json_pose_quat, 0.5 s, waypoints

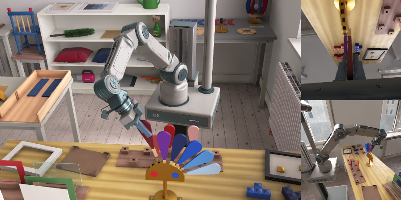R 630 55 317, -11 58 -81, -98 -19 0, 7. Base. Camera 1543 388 1025, -81 -28 -51, -31 95 -4
{"arm": {"position": [0.630, 0.055, 0.317], "rotation": [0.198, -0.734, 0.604, 0.240], "gripper": 0.007}, "base": [0.000, 0.000, 0.000]}

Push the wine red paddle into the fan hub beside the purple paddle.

{"arm": {"position": [0.646, 0.059, 0.309], "rotation": [0.200, -0.733, 0.604, 0.240], "gripper": 0.000}, "base": [0.000, 0.000, 0.001]}
